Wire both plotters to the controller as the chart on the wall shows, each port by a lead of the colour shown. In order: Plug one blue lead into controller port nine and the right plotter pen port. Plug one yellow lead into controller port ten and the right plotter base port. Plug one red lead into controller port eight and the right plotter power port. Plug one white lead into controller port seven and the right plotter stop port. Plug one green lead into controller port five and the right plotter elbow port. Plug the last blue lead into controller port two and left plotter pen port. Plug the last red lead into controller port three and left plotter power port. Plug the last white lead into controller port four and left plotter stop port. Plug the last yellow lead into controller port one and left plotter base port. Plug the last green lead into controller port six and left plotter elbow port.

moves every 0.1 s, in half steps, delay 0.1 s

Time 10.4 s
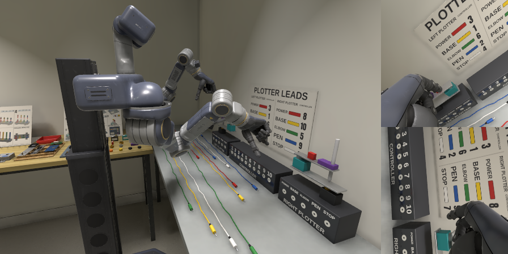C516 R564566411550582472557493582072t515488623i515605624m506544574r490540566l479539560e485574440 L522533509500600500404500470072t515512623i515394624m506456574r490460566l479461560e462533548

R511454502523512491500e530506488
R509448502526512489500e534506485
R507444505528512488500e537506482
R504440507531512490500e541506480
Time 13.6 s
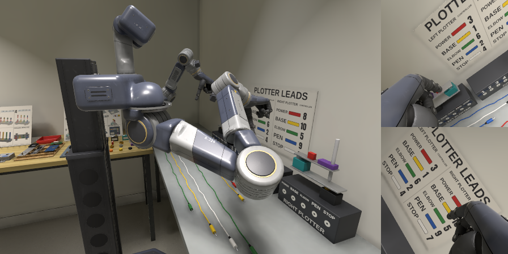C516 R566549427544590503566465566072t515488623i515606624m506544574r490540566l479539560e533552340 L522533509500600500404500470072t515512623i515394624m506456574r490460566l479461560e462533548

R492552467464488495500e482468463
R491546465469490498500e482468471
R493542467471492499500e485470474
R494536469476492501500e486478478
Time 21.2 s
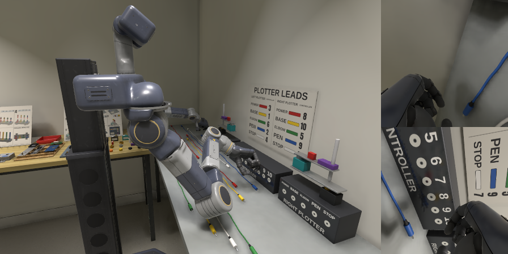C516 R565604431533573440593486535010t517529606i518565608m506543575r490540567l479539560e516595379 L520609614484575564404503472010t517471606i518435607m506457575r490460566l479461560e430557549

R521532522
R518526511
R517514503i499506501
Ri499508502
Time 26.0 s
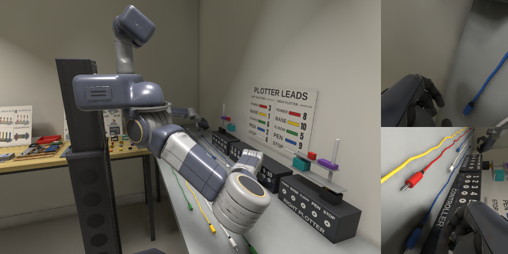C516 R575613440567571523467500595002t518534606i518559608m506543574r490540566l478539560e523565333 L520609614484575564404503472010t517471606i518435607m506457575r490460566l479461560e430557549

R512530500500502500500
R512528498
R512524498
R507516496
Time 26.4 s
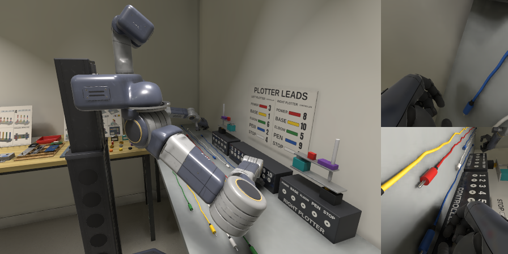C516 R576620441568569524467500595002t518534606i518559608m506543574r490540566l479539560e523568335 L520609613484575564404503472010t517471606i518435607m506457575r490460566l479461560e430557549

R501508494l500501500
R490504492
R479500488
R469498488
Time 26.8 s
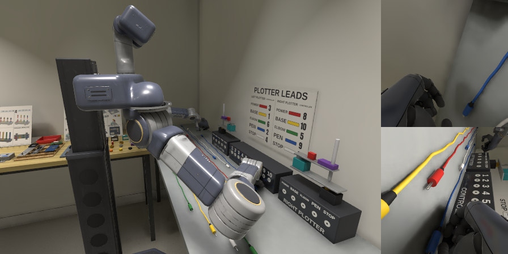C516 R575621440568570523468500595002t518534606i518559608m506543574r490540566l479540560e522570334 L521610614484576564404503472010t517471606i518435607m506457575r490460566l479461560e431557549

R471496489
R485486495l500499500
R498474498
R496462499
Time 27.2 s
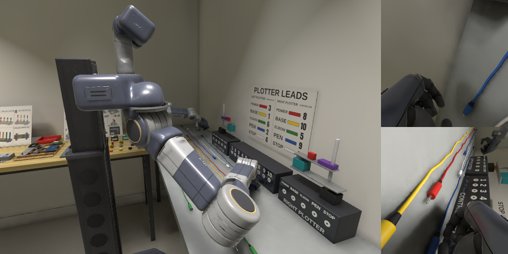C516 R571619439567570523469500595002t518534606i518559608m506543574r490540566l479539560e518571332 L520609614484575564404503472010t517471606i518435607m506457575r490460566l479461560e430557549

R487458496
R483470495500510500500
R485482497500520502500
R489490498502528502500
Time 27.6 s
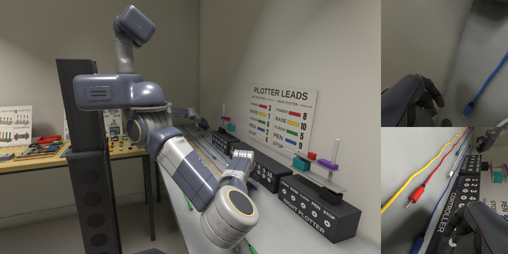C516 R568612438568571519473500596002t517534606i518559608m506543574r490540567l479539560e517571331 L520609614484575564404503472010t517471606i518435607m506457575r490460566l479461560e430557549

R494494499502532500500
R496496499502534500500
R496496499502536500500
R496496499500536500500
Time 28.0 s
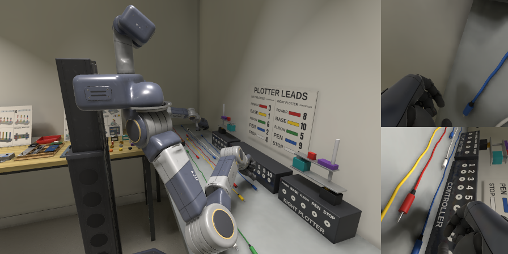C516 R567611437570571503498498600002t517534606i518559608m506543574r490540567l479539560e509586337 L520609614484575564404503472010t517471606i518435607m506457575r490460566l479461560e430557549

R496496499500534502500e485540548
R498496498502534502500
R498496498502536500500
R496496499500534500500
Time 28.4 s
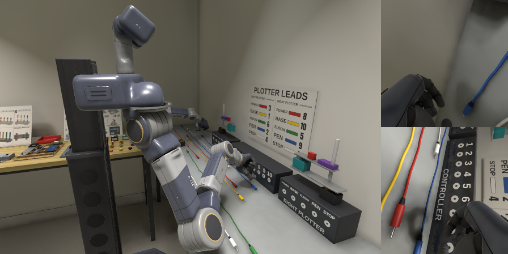C516 R567610437567572485525497597002t517534606i518559608m506543574r490540567l479539560e505596348 L520609614484575564404503472010t517471606i518435607m506457575r490460566l479461560e430557549

R494498499500534500500
R496498499502534500500
R498498498502534500500
R498498498500534500500
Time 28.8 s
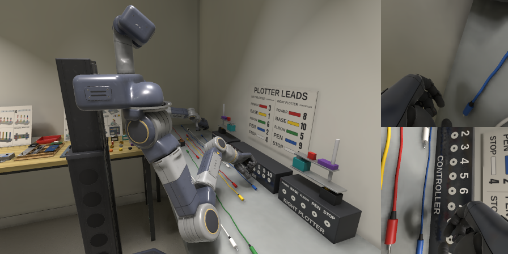C516 R566610436561573468550496587002t517534606i518559608m506543574r490540567l479539560e504601358 L520609614484575564404503472010t517471606i518435607m506457575r490460566l479461560e430557549

R500498500500534502500
R502500502502534502500
R502502500502534500500
R502502500500534500500
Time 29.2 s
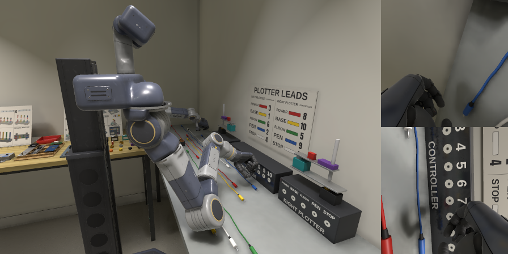C516 R566610436549574454571496571002t517534606i518559608m506543574r490540567l479539560e509600368 L520609614484575564404503472010t517471606i518435607m506457575r490460566l479461560e430557549

R504500499500534500500
R504502499502534502500e528482541
R504502499502534502500
R504502499500534500500
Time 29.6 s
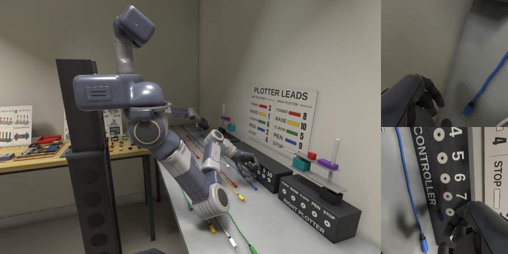C516 R566611436535575444587496549002t517534606i518559608m506543574r490540567l479539560e514597377 L520610614484575564404503472010t517471606i518435607m506457575r490460566l479461560e430557549

R502502500500532500500
R500500498502520500500
Ri500501500
hold
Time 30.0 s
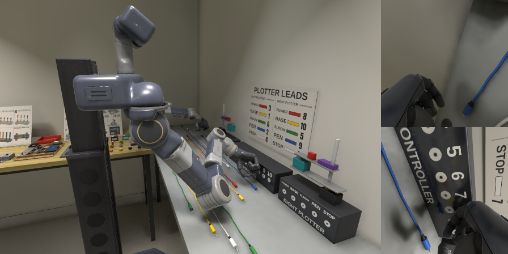C516 R566611436524575439595496532001t517534606i518559608m506543574r490540567l479539560e517595385 L520610614484576564404503472010t517471606i518435607m506457575r490460566l479461560e430557549

hold
R497488494498484500500i500502501
R493478493498468500500
R490478492498462500500
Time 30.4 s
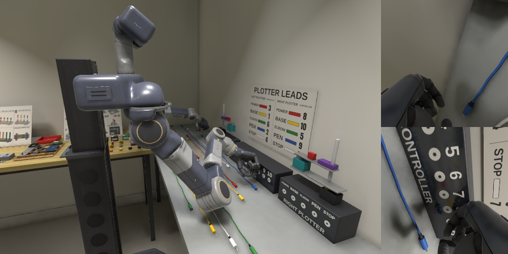C516 R566610436529575440592496540002t517534606i518560608m506543574r490540567l479539560e516595383 L520610614484575564404503472010t517471606i518435607m506457575r490460566l479461560e430557549

R490480492498462498500i499500500
R490482492500464498500
R490484492500464500500e485506454
R493484493498462500500i500499500
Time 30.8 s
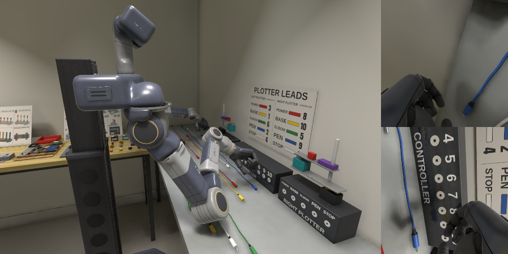C516 R565605435546574450576496564002t517534606i518560608m506543574r490540567l479539560e513598374 L520609614484575564404503472010t517471606i518435607m506457575r490460566l479461560e430557549

R494484491498462498500
R494484491500462498500
R494484491500464500500
R494486489498464500500
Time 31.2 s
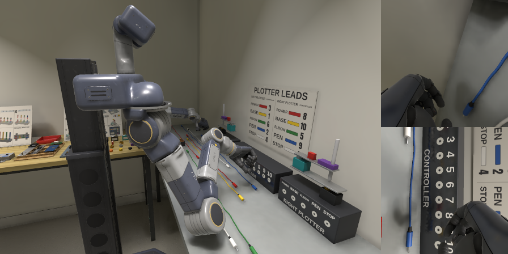C516 R564602434559573465554497584002t517534607i518560608m506543574r490540567l479539560e508599363 L520609614484575564404503472010t517471606i518435607m506457575r490460566l479461560e430557549

R498488488498462498500
R504496487500462498500e484492448
R506502487500464500500
R508508488498464500500
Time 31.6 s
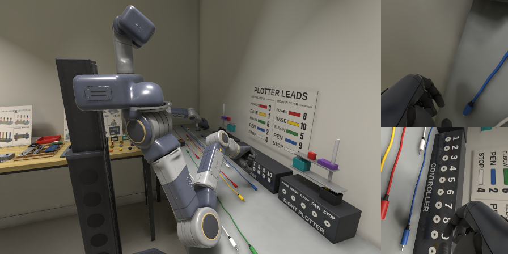C516 R565600433567572482528498596002t517534607i518560608m506543574r490540567l479539560e504599353 L520610614484576564404503472010t517471606i518435607m506457575r490460566l479461560e430557549

R510510490498462498500
R513512491498462498500
R511514494500462500500
R511514494500462500500
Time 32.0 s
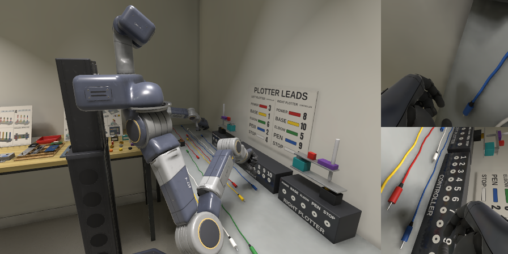C516 R567603432571571501499500600002t517534607i518560608m506543574r490540567l479539560e503594342 L520609614484575564404503472010t517471606i518435607m506457575r490460566l479461560e430557549

R515514493498464500500
R521518494498466500500
R527520495500470500500
R532524496500482500500
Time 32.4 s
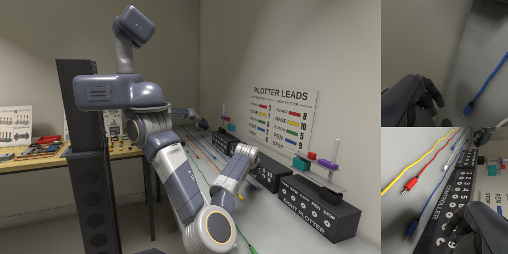C516 R572607431568571519473501596002t517534607i518560608m506543574r490540567l479539560e508584332 L520609614484575564404503472010t517471606i518435607m506457575r490460566l479461560e430557549

R532526496e515492505
R520516498e509496504
Re502500502
R498500498
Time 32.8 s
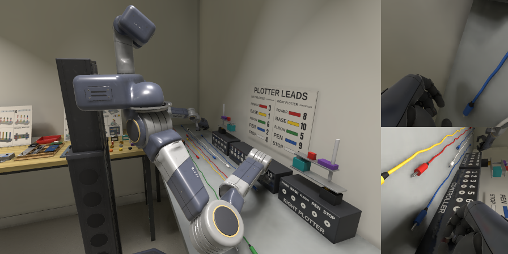C516 R577611431567571522468501595002t517534607i518560608m506543574r490540567l479539560e511580332 L520609614484575564404503472010t517471606i518435607m506457575r490460566l479461560e430557549

hold
R496500501
R491500518502500500500
R482500534
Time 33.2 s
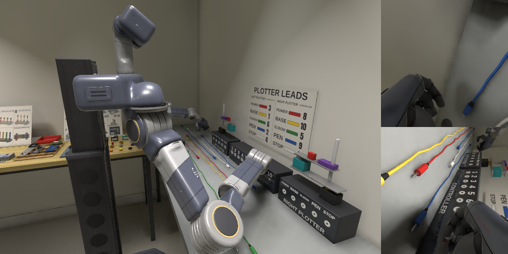C516 R577611431567571522468501595002t517534607i518560608m506543574r490540567l479539560e511581332 L520609614484575564404503472010t517471606i518435607m506457575r490460566l479461560e430557549

R481500536
R483500530
R491498516
hold
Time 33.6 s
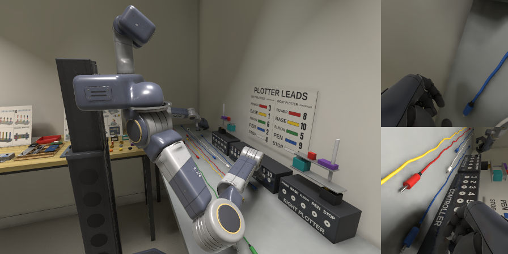C516 R574611440567571523468500595002t517534607i518560608m506543574r490540567l479539560e513583337 L520609614484575564404503472010t517471606i518435607m506457575r490460566l479461560e430557549

R498498498502500500500
hold
R502502498
R510516500
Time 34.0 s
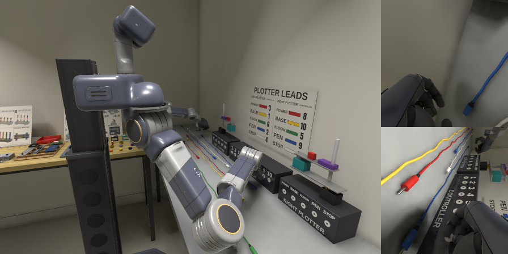C516 R573611440567570523468500595002t517534607i518560608m506543574r490540567l479539560e513583337 L520609614484575564404503472010t517471606i518435607m506457575r490460566l479461560e430557549

R519528502
R517532503500502502500
R510532500e504502507
R512528498
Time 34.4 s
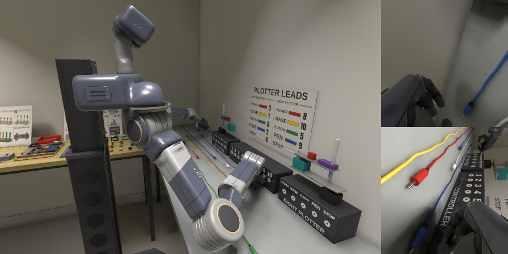C516 R576617441567570523468499595002t517534607i518560608m506543574r490540566l479539559e513584339 L520609614484575564404503472010t517471606i518435607m506457575r490460566l479461560e430557549

R510522498l500501500 L502500498
R505516495
R500508492
R490504490
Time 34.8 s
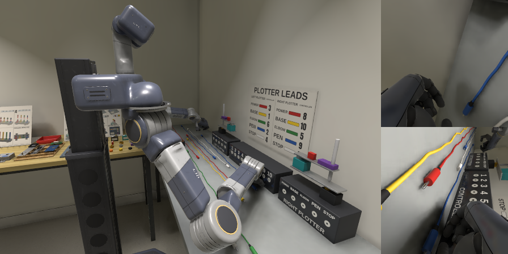C516 R576621441568570523468499595002t518534607i518560608m506543574r490540566l479539559e512585339 L520609614484575564404503472010t517471606i518435607m506457575r490460566l479461560e430557549

R480500490
R471498489
R471496489
R487484494500500500500
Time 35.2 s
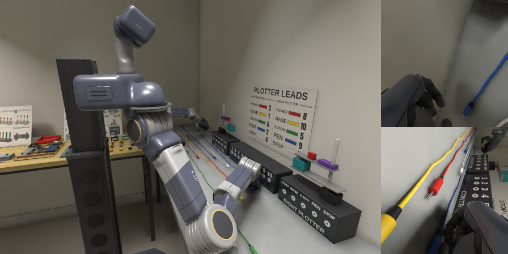C516 R572621439567571523469499595002t518534607i518560608m506543574r490540567l479539559e509587337 L520609614484575564404503472010t517471606i518435607m506457575r490460566l479461560e430557549

R500474498
R497464496
R487458494
R483468495500510500500
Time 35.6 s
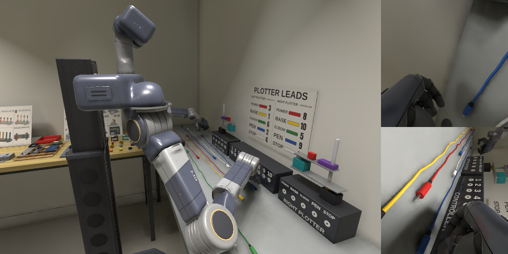C516 R570615438567571523468499595002t518534607i518560608m506543574r490540567l479539559e509585336 L520610614484575564404503472010t517471606i518435607m506457575r490460566l479461560e430557549

R487482498500520500500
R490492500502528502500
R494496499502534502500
R496496499502534500500
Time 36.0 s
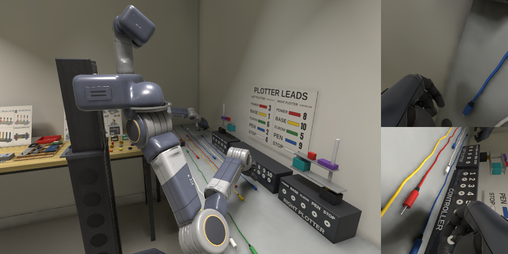C516 R568611438569571514481499598002t518534607i518560608m506543574r490540567l479539559e505590338 L520609613484575564404503472010t517471606i518435607m506457575r490460566l479461560e430557549

R496494499502534500500
R496496499500536500500
R495496497500536500500
R495496497502534500500
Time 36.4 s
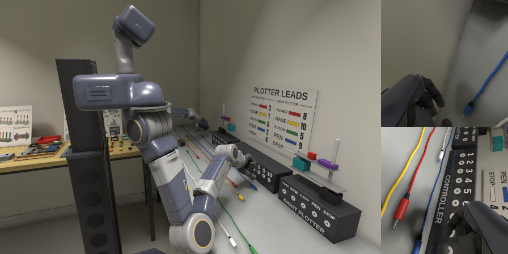C516 R567611437570572496509498600002t518534607i518560608m506543574r490540567l479539559e499600349 L520609614484575564404503472010t517471606i518435607m506457575r490460566l479461560e430557549

R496496499502534500500
R496496499500534502500
R496498499500534502500
R496498499502534500500
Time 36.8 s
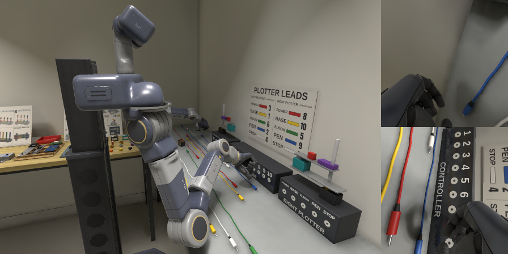C516 R566610436564573476538497593002t518534607i518560608m506543574r490540567l479539559e497604359 L520609614484575564404503472010t517471606i518435607m506457575r490460566l479461560e430557549

R498498498502534500500
R500498498500534500500
R500498500500534500500
R502500502502536502500
